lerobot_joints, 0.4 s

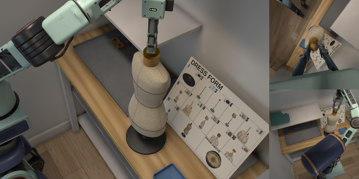R joints 67 49 91 64 128 -108 -134, 496 -241 520, 0 0 -100, 67 74 0, 31. Torso joints 443. Base. Camera 22 -837 1168, 38 54 -75, 83 -56 1
{"j1.pos": 67.0, "j2.pos": 49.1, "j3.pos": 91.4, "j4.pos": 64.2, "j5.pos": 127.7, "j6.pos": -107.6, "j7.pos": -134.1, "grip.pos": 23, "t1.pos": 442.7, "forward.pos": 0.0, "left.pos": 0.0, "turn_left.pos": 0.0}

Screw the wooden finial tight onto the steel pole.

{"j1.pos": 66.7, "j2.pos": 43.8, "j3.pos": 82.7, "j4.pos": 64.3, "j5.pos": 135.2, "j6.pos": -103.4, "j7.pos": -87.4, "grip.pos": 0, "t1.pos": 442.6, "forward.pos": 0.0, "left.pos": -0.1, "turn_left.pos": 0.0}
